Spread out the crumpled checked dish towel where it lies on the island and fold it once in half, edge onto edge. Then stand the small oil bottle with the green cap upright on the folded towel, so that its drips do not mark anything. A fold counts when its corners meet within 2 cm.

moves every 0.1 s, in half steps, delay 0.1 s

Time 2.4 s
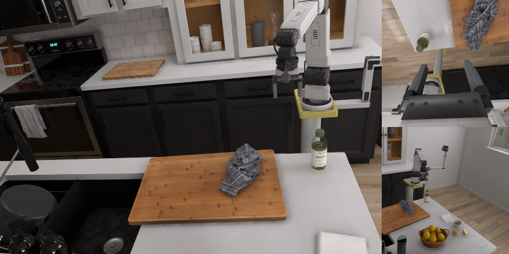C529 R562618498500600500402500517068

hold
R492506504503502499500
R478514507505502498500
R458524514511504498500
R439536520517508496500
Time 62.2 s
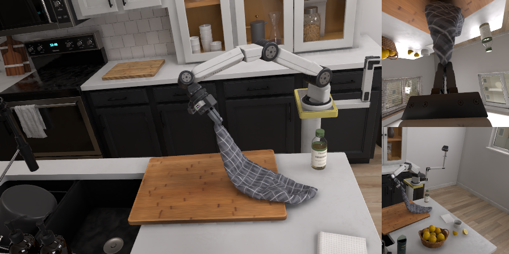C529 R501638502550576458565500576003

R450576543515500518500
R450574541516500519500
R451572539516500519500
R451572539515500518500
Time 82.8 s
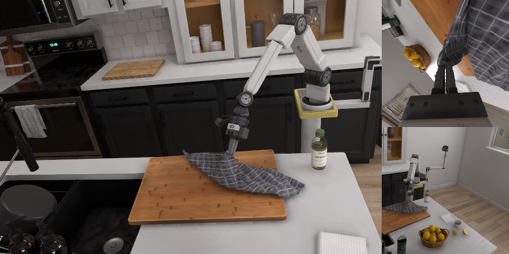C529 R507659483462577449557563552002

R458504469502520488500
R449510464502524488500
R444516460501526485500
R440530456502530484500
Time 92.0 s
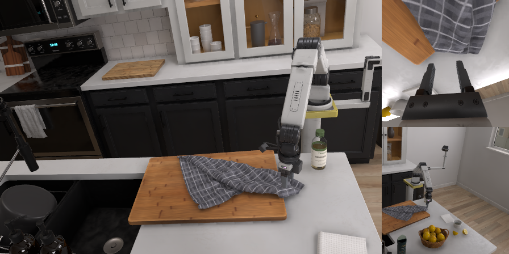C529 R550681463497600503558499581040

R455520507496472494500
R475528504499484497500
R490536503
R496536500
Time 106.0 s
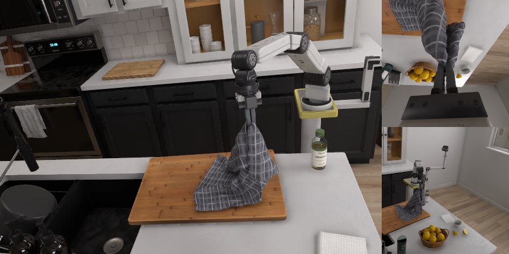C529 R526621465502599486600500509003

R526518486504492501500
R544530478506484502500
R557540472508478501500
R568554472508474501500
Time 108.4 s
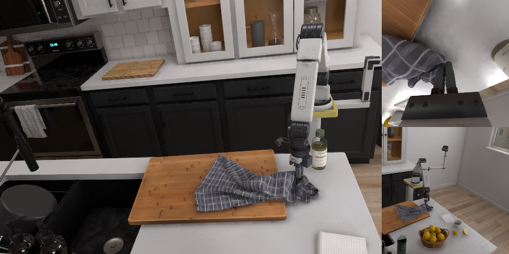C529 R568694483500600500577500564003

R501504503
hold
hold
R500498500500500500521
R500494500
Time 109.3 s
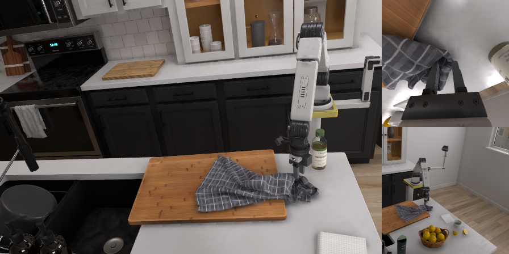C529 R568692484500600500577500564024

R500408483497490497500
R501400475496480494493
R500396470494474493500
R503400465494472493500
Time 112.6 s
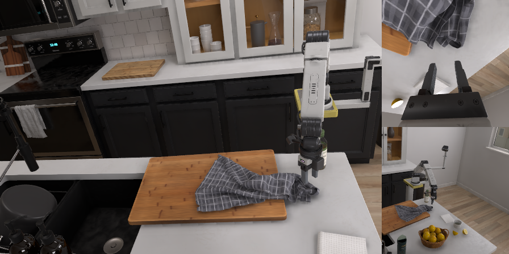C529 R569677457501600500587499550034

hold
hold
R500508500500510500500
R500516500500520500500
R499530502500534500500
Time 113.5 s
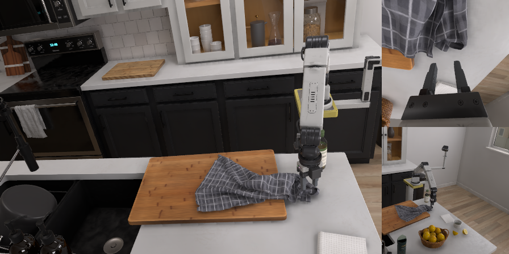C529 R569685457501600500598499518031

R500540500500518500500
R500540500499508502500
R500542500
R500538500
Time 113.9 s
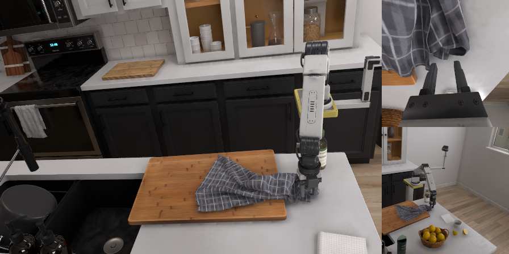C529 R568694457500600500600500499031

R500532500500498500488
R500518500
R500506500500496500490
R502504501500498500490
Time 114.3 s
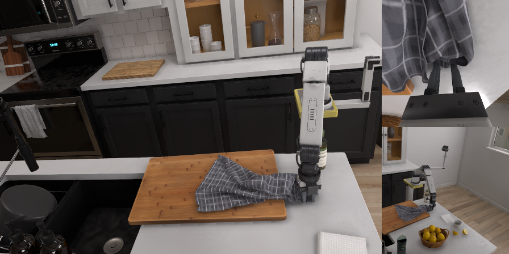C529 R568700457500600500600500500019

R502504501501502498493
R502504501501500498495
hold
hold
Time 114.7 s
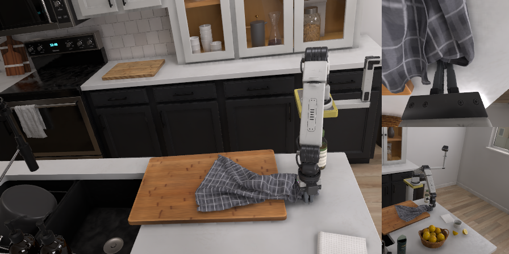C529 R568700457500600500600500501005

R501504503500502500500
R501504503500500500500
hold
hold
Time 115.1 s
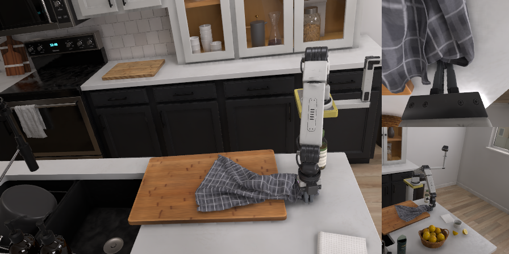C529 R568700457500600500600500501005

R500502500500502500500
R501492498
R504480495
R505464491
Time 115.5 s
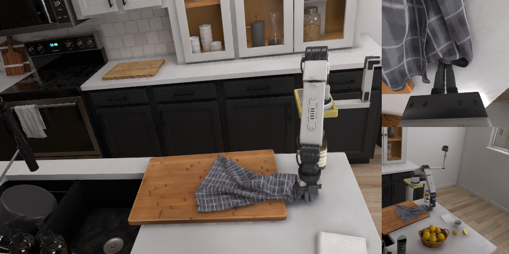C529 R569698457500600500600500500003

R505454487
R502458488
R503472493
R501484496
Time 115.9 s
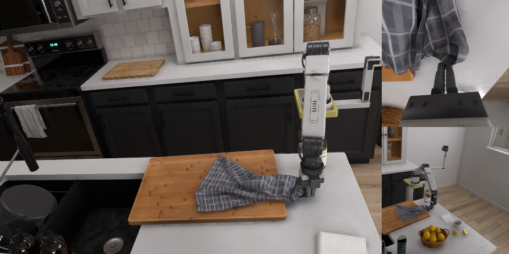C529 R569690454500600500600500500003

hold
hold
hold
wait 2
R502490494501498498500
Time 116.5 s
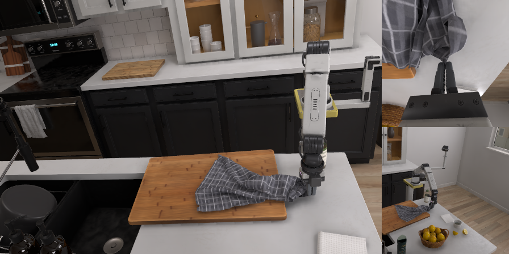C529 R569689454500600500600500500003

R503476491501494498500
R508458484500490500500
R510444478499486502500
R513432471500484500500
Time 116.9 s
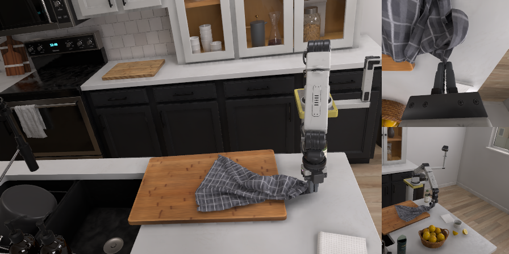C529 R571683451500600500600500505003

R516422463502480501500
R521424456506478502500
R522432453510476502500
R523446455510476502500
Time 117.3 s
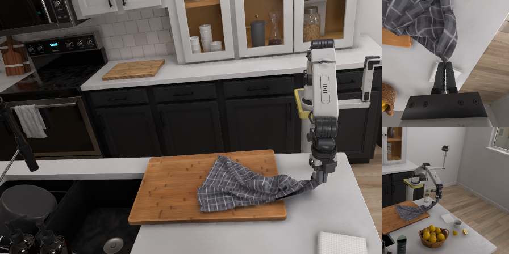C529 R575665442499600504597500522003

R520458458510480502500
R516472468507486503500
R510482478506490502500
R506490489
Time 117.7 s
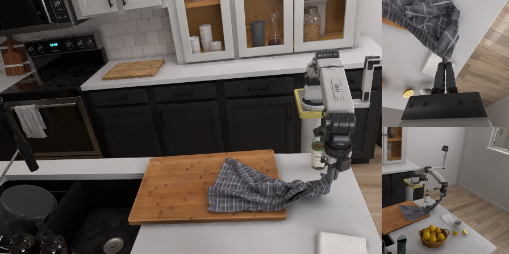C529 R578659436497600509595500533003

hold
hold
hold
hold
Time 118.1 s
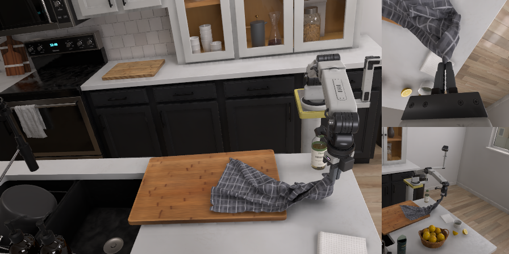C529 R579658435497599509594500534003

hold
hold
hold
hold
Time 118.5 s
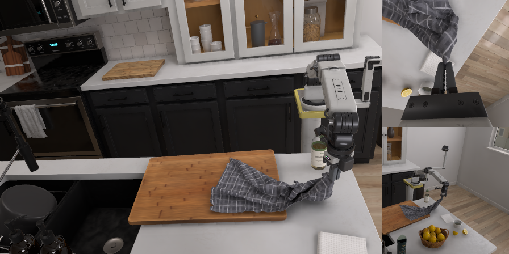C529 R579658435497600509594500534003

R500516496496502499500
R502534490492504499500
R504558482484508498500
R507574477477508498500
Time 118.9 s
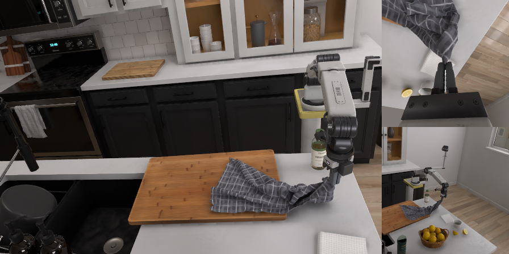C529 R579665433498600503595501531003

R507582477477510498500
R505580481479510499500
R506576485485510501500
R505570487489508500500
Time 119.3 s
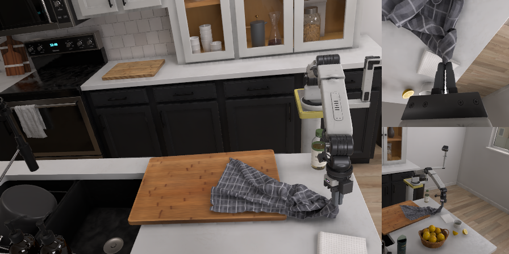C529 R580680429498599490597504524003

R506566489492508499500
R505564493494508500500
R504552495496508500500
R501538496496504500500
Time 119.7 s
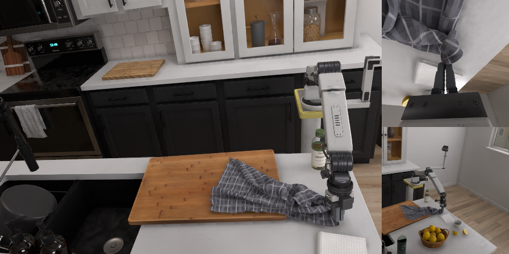C529 R581694427498599484598505518003

R501520496
hold
hold
hold
R500498500500502500521
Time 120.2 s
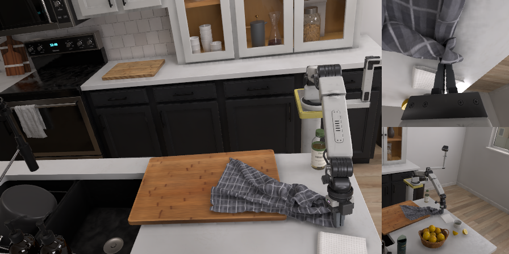C529 R582698426497598483598506517003

R500494500
R500484500500500500500
R500470500
R499452502
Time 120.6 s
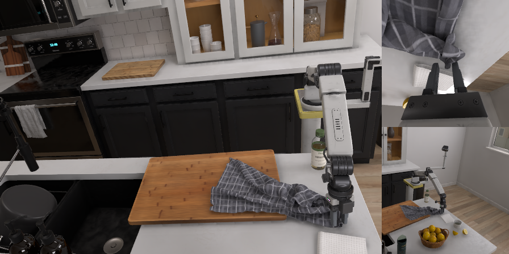C529 R582695426497598483598506516024

R497436503500498500500
R492420510500492500500
R487410519503482499492
R479410526503472499500
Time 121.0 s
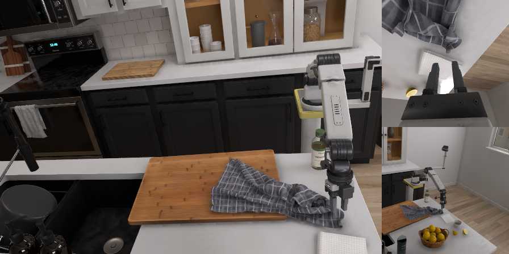C529 R580681428498598483598506521023

R473414533503462497494
R470416540503458497500
R469416542503458497497
R470418540503458497500
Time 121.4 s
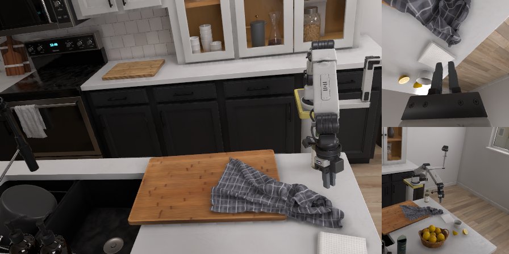C529 R574660436505599486587503550005

R471420538503458497500
R472428534503462499500
R476440530503468499495
R483458522503478499500
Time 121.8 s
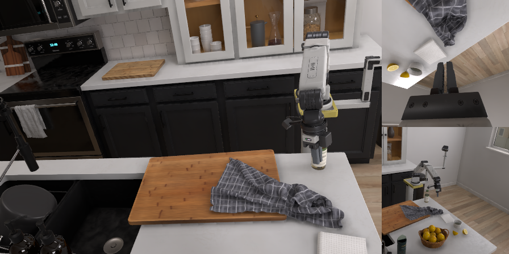C529 R568644444510599490569501572000

R488472515501486498500
R495486507
R499496502502498501500
hold
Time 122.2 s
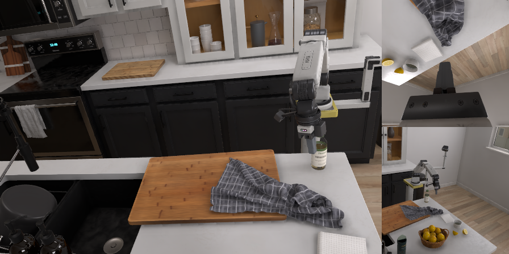C529 R567640446511599491565500576000

hold
R486500510500496500500
R471498521500492500500
R453494536500488500500
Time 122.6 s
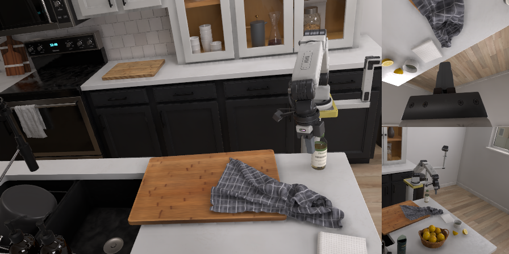C529 R564640448511599492562500578000

R438494547500484500500
R423492557500482500500
R414492564500480500500
R412492565500478500500
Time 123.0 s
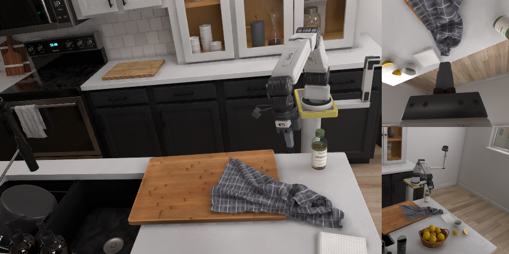C529 R551639458512599493553500585000

R412490565500476500500
R413490566500476500500
R413492566500478500500
R420494560500480500500
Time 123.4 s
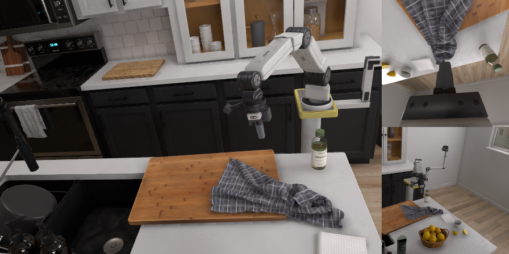C529 R532637472513599495538500593000

R432494551500484500500
R450494537499488502500
R467496524499492502500
R485500511502494501500
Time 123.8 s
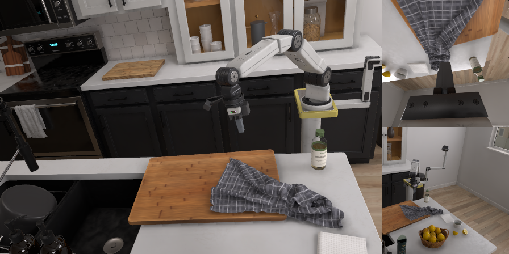C529 R519636482513599495528501596000

hold
R498500499500500500500
hold
R500502500500498500510
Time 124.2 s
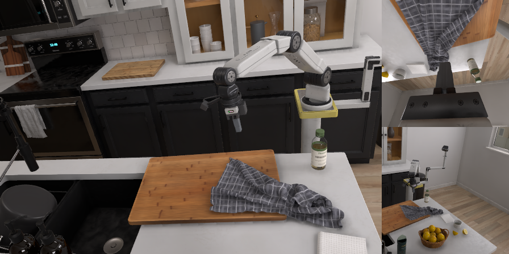C529 R517636483514599496526500597000

R499508502499486502507
R494516504499470502515
R489528507497450503500
R486540510495430507528
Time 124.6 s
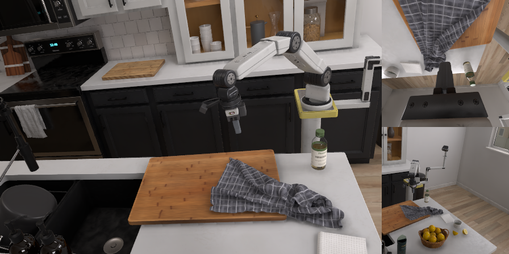C529 R516639483513599498505501600000

R483548511495416509500
R481552510497408509524
R481554512497404509500
R481554510495402509513
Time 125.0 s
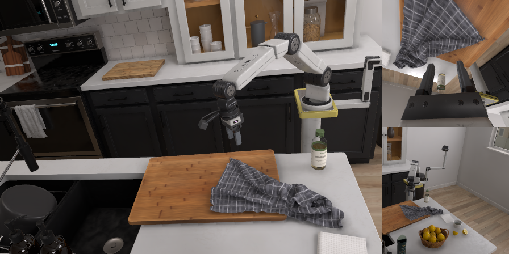C529 R512650486506600501443503582041

R481552510495402509500
R482552508497402507504
R481554510505402508500
R479558511515402510503
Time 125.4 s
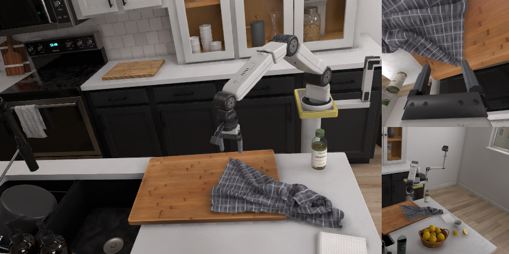C529 R508661488499600502403499523058

R479558511523402513500
R479558509527402514504
R479558509527402514500
R478558509527402514500
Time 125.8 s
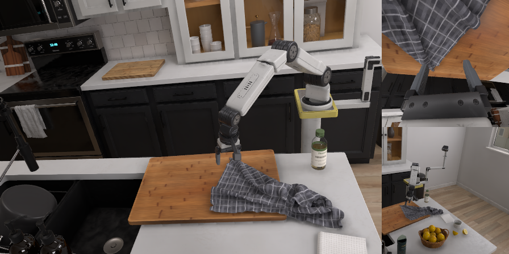C529 R504674490483597515413492452065

R479554505525406514500
R482550502523414513503
R486542503517434511500
R490534503512456507500
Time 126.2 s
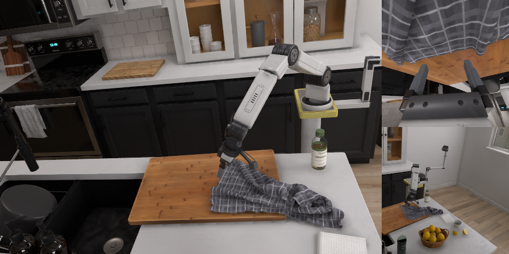C529 R500684491466593515453497412068

R496532500507476505500
R498534499
R500534500
R499532502
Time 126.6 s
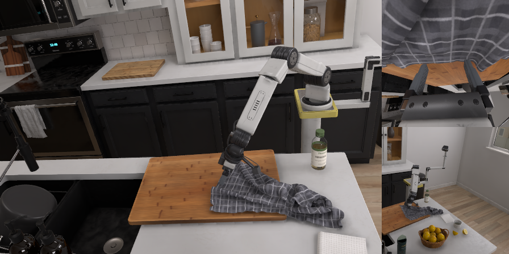C529 R499692491461591513467500406068

R491522501500500500500
R480510503
R467504509500498500500
R453504512500496500500
